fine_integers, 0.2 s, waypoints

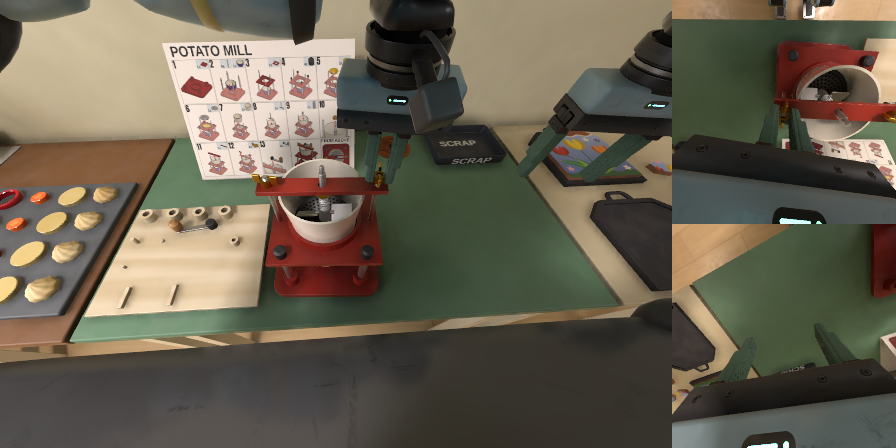R 420 -347 224, 0 -1 -100, 18 98 -1, 81. L 415 -79 240, -1 -1 -100, 22 97 -1, 15. Base. Head -4 56. Camera 194 -5 452, 55 -4 -83, -7 -100 0
42013,-34657,22376,-2811,-31272,119,8125,41490,-7880,23964,-3545,-31109,100,1470,0,0,0,-655,9839

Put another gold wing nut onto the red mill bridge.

42019,-34659,22369,-2811,-31271,118,8125,41492,-7882,23778,-3542,-31113,111,0,-1,0,0,-648,9820
